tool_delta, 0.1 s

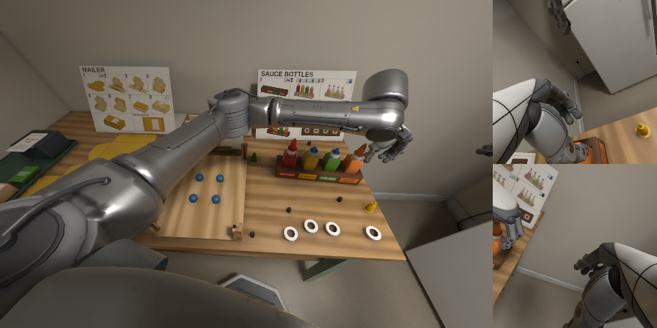R 571 282 233, 0 100 0, 33 0 94, 104, tips 9 -10 133, 25 112 135, 6 113 135, -11 113 131. L 401 370 349, 0 100 1, -98 0 -19, 40, tips 14 -23 134, 26 -79 136, 7 -79 135, -11 -43 71. Base. Camera 529, 0 75 66, 100 0 0

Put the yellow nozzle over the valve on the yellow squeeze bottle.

R500500500m500500500 L545500523500501513500t500500500i500500500m500500500r500500500 B500500500
